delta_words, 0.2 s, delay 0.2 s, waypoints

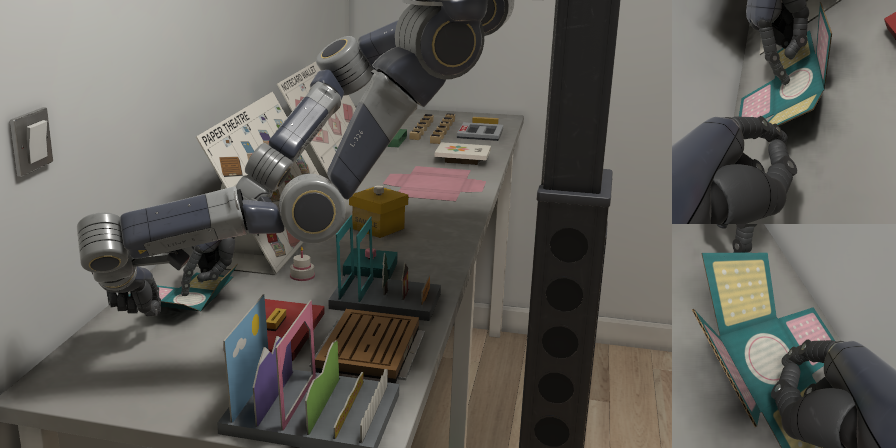R -219 670 1505, 5 100 0, -97 5 -24, 0, tips 33 78 94, 28 110 121, 6 40 64, -10 37 59, -22 37 55. L -319 656 1299, 0 100 7, 1 7 -100, 0, tips 33 -78 95, 29 -108 122, 5 -40 64, -10 -37 58, -22 -38 54. Base. Camera 683, 0 35 94, 100 0 0

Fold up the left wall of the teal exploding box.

R right 2 down 5 away 1 tipaway 1 cw 1 tipright 1t501500500i501499500m500500501r500500500l500500500 L right 13 up 24 away 43 tipnear 1t500500500i501498499m500500500r500500500l501501501 B500500500
